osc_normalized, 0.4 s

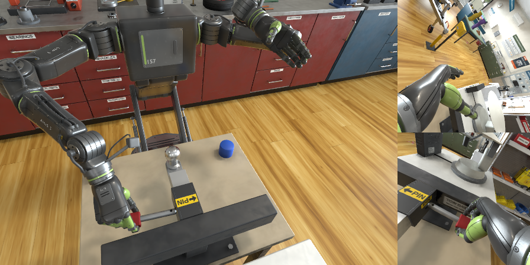R 642 -207 858, 9 28 -96, 100 -2 8, 19, tips 18 24 124, 14 72 125, 6 45 63, -10 43 56, -22 42 51. L 472 261 1190, 92 -37 -10, -32 -89 33, 96, tips 15 12 123, 21 -106 124, 4 -106 125, -13 -107 122, -28 -104 102. Base. Camera 922 -158 1427, -66 27 -70, 33 94 5

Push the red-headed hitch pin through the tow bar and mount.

[0.000, 0.057, -0.003, 0.000, 0.000, 0.000, 0.92, -0.010, -0.002, 0.001, 0.000, 0.000, 0.000, 0.000, 0.000, 0.000, 0.000, 0.000, 0.000, 0.000, 0.000, 0.000, 0.001, -0.010, 0.002, 0.000, 0.000, 0.000, -1.00, 0.000, 0.000, 0.000, 0.000, 0.000, 0.000, 0.000, 0.000, 0.000, 0.000, 0.000, 0.000, 0.000, 0.000, 0.000, -0.001, -0.001, -0.002]
